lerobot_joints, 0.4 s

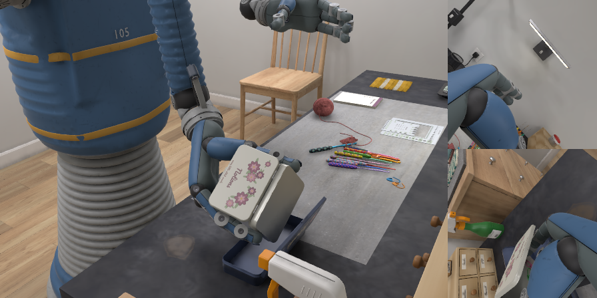R joints 116 -8 12 110 48 62 106, 770 -263 109, 99 4 -16, -7 -79 -61, 84, tips 26 0 199, 27 147 200, 11 72 101, -19 69 90. L joints 141 55 3 143 -40 63 43, 604 245 330, 56 -82 -14, -83 -56 -4, 154, tips 26 17 196, 37 -167 199, 7 -168 200, -22 -169 194. Torso joints 219. Camera 1083 -830 524, -53 73 -44, 82 57 -2
{"right_j1.pos": 116.1, "right_j2.pos": -8.5, "right_j3.pos": 12.4, "right_j4.pos": 109.9, "right_j5.pos": 48.3, "right_j6.pos": 61.8, "right_j7.pos": 106.1, "right_grip.pos": 54, "right_thumb_x.pos": 26.1, "right_thumb_y.pos": -0.2, "right_thumb_z.pos": 198.7, "right_index_x.pos": 26.9, "right_index_y.pos": 147.0, "right_index_z.pos": 200.4, "right_middle_x.pos": 11.0, "right_middle_y.pos": 71.6, "right_middle_z.pos": 101.5, "right_ring_x.pos": -19.3, "right_ring_y.pos": 69.2, "right_ring_z.pos": 89.6, "left_j1.pos": 140.9, "left_j2.pos": 54.6, "left_j3.pos": 3.3, "left_j4.pos": 142.7, "left_j5.pos": -39.8, "left_j6.pos": 63.1, "left_j7.pos": 43.4, "left_grip.pos": 100, "left_thumb_x.pos": 26.4, "left_thumb_y.pos": 17.3, "left_thumb_z.pos": 196.4, "left_index_x.pos": 37.1, "left_index_y.pos": -167.0, "left_index_z.pos": 198.5, "left_middle_x.pos": 7.0, "left_middle_y.pos": -167.6, "left_middle_z.pos": 199.6, "left_ring_x.pos": -22.1, "left_ring_y.pos": -168.6, "left_ring_z.pos": 193.7, "t1.pos": 218.9}

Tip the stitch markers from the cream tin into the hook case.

{"right_j1.pos": 112.0, "right_j2.pos": -10.7, "right_j3.pos": 11.1, "right_j4.pos": 109.8, "right_j5.pos": 45.4, "right_j6.pos": 70.5, "right_j7.pos": 113.3, "right_grip.pos": 45, "right_thumb_x.pos": 26.8, "right_thumb_y.pos": 13.3, "right_thumb_z.pos": 200.2, "right_index_x.pos": 27.5, "right_index_y.pos": 134.5, "right_index_z.pos": 201.5, "right_middle_x.pos": 11.1, "right_middle_y.pos": 71.7, "right_middle_z.pos": 101.4, "right_ring_x.pos": -19.3, "right_ring_y.pos": 69.2, "right_ring_z.pos": 89.6, "left_j1.pos": 140.8, "left_j2.pos": 54.6, "left_j3.pos": 3.4, "left_j4.pos": 142.7, "left_j5.pos": -39.9, "left_j6.pos": 63.1, "left_j7.pos": 43.4, "left_grip.pos": 100, "left_thumb_x.pos": 26.4, "left_thumb_y.pos": 17.3, "left_thumb_z.pos": 196.4, "left_index_x.pos": 37.1, "left_index_y.pos": -167.0, "left_index_z.pos": 198.5, "left_middle_x.pos": 7.0, "left_middle_y.pos": -167.6, "left_middle_z.pos": 199.6, "left_ring_x.pos": -22.1, "left_ring_y.pos": -168.6, "left_ring_z.pos": 193.7, "t1.pos": 218.7}
